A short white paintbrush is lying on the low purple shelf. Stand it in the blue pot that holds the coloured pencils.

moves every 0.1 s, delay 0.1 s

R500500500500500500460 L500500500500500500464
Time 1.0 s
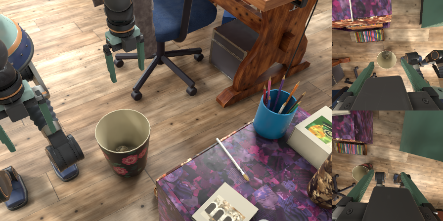C549 R425638349500600500418500443080e359581321 L473646412501600500418501443080e468565480

R504501504501501497460 L504509499499500500500
R511503511503503493460 L511524498498501499500
R518505517504505489460 L519536497496501498500
R522505520505506485467 L526542494495501497500
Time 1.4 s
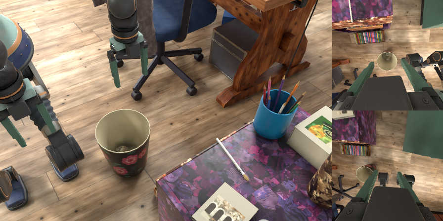C549 R428639352507600503416508446052e359582321 L476653412502600498417500444080e469568480

R523505522506506484500 L534539492493502496500
R524506522506506484500 L542532492492502495500
R524505522506506484500 L549519491491502494500
R523505522506506484500 L553505490491503494500
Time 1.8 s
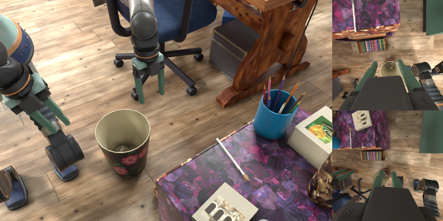C549 R438642362531595510417532455024e358587320 L492668409507599488416499446056e470583481

R523505521506506484500 L554490489491503494500
R523504521506506484500 L551480489491502494500
R524504521505506484500 L550473490491502494500
R524504522505506484500 L549470491492503495500
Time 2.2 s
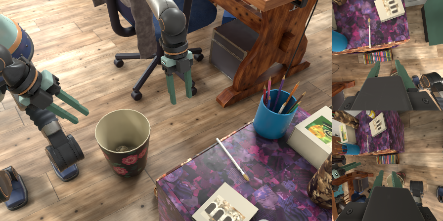C549 R448643371553584514423554466024e358594321 L514663405514596475414499450044e469592480

R523504522506506483500 L548469490491503495500
R522504520506506483500 L548471490491502494500
R520503519505505486500 L544478492491502494500
R517502516504504488500 L538487492492502495500
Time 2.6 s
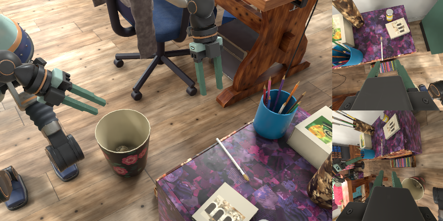C549 R458645381572567515436574478024e359603325 L535651401519590461412499453044e471600474

R510501509503503492500 L525495494495502496500
R504501503 L511499497
hold
L500500500
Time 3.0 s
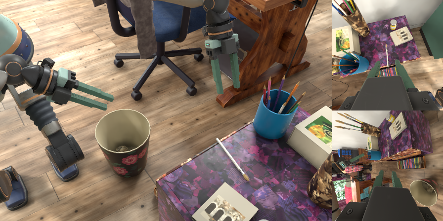C549 R462645384579560515442580483024e360610329 L544649399522587456410500456044e473604467

hold
hold
R500501500 L500502500
R500506500e499509501 L500506500e499506501
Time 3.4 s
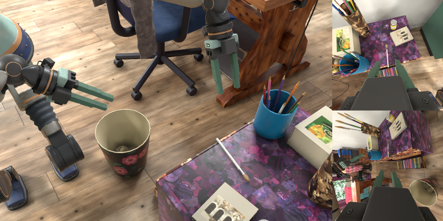C549 R462645384579560515442580483024e360610329 L544649399522587456410500456044e473604467

R500512500e499516501 L500512500e500513501
R500517500e500519500 L500517500e500518501
R500521500e500521500 L500521500e500521501
R500526500e499525501 L500526500e499524501
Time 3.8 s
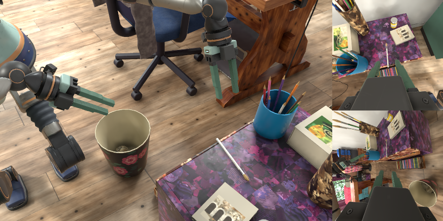C549 R462651384579560515442580483024e360616330 L544655399522587456410500455044e473608467

R500529500e499526501 L500529500e499525500
R500527500e499524501 L500527500e499525500
R500521500e500521500 L500522500e499522501
R500519500e500521500 L500519500e500521501
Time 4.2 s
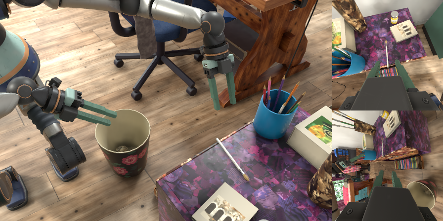C549 R462663384579560515442580483024e359626330 L544667399522587456410500455044e472619467

R500522500e500522500 L500521500e500522501
R500523500e500523500 L500523500e499523501
R500523500e500523500 L500524500e499523501
R500521500e500522500 L500522500e500523501
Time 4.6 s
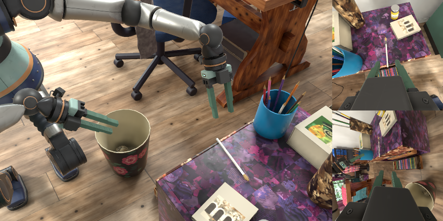C549 R462673384579560515442580483024e359636330 L544676399522587456410500455044e472629467

R500522500e500522500 L500522500e500523500
R500522500e500522500 L500521500e500522500
R500523500e500522500 L500522500e500522501
R500522500e500522500 L500522500e500522501
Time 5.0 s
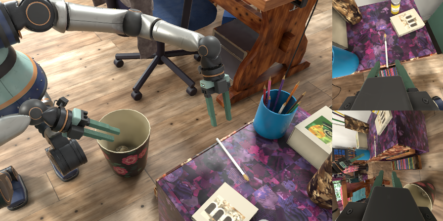C549 R462682384579560515442580483024e359646330 L544686399522587456410500456044e472638467

R500520500e500522500 L500521500e500522501
R500517500e500520499 L500518500e500522501
R500513500e500515499 L500513500e500517501
R500507500 L500506500e500509500
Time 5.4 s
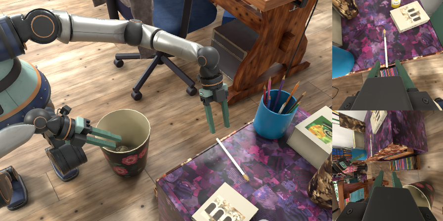C549 R462691384579560515442580483024e360655330 L544694399522587456410500456044e472648467

hold
hold
hold
hold
L505518497499500500482
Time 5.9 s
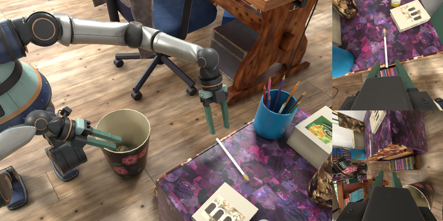C549 R462691384579560515442580483024e360657330 L544695399522587456410500455044e473650467

L509533494
L508535493
L506525493
L504517494
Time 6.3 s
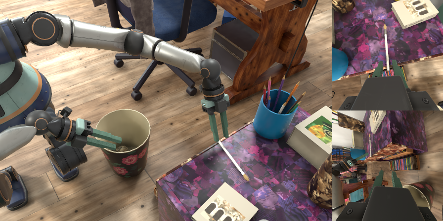C549 R462692384579560515442580483024e360657330 L546705397522587455410499456026e472655462

L502511496
L501505498
hold
hold
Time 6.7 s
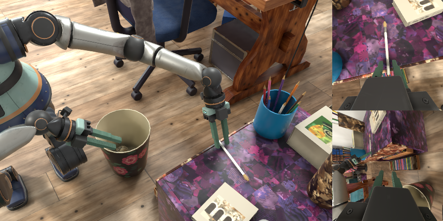C549 R462692384579560515442580483024e360657330 L547711395522587455410500456026e472657458

L500500501500500500474
hold
L500500500
hold
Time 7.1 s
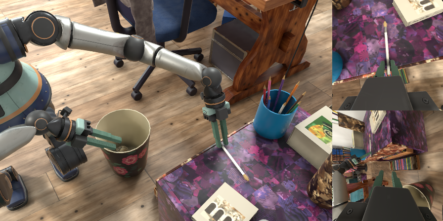C549 R462692384579560515442580483024e360657330 L547711396522587455410500456012e472657458

hold
hold
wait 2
R502495494500501499500 L496488502499502501500
R503490489501501497500 L490474503499503503500
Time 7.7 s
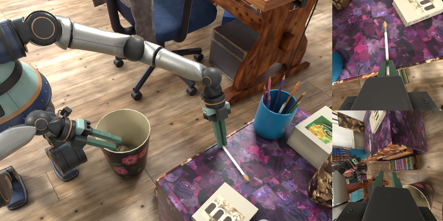C549 R462692384579560515442580483024e360657330 L547710395522587455410499456007e472657458

R505486485501501496500 L479464501498506507500
R507485483501502496500 L468463496497510511500
R509484482502502496500 L458466493497511511500
R510486482502502496500 L453472490497510510500
